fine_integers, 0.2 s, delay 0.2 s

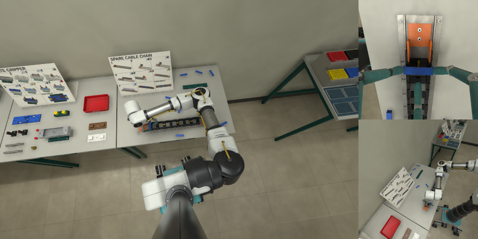R 436 63 51, -3 -20 -98, 79 -61 10, 45, tips 0 -38 199, 31 21 200, -10 5 195. Base. Camera 35 -19 1095, 34 -10 -93, -28 -96 0
43570,6290,5150,26695,13024,-1649,4460,0,-3765,19898,3067,2064,19953,-1020,529,19455,0,0,0

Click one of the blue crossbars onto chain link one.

43620,6363,3760,26657,13115,-1640,2951,0,-2177,19624,1655,-144,19428,-1035,533,19463,-1,-3,0
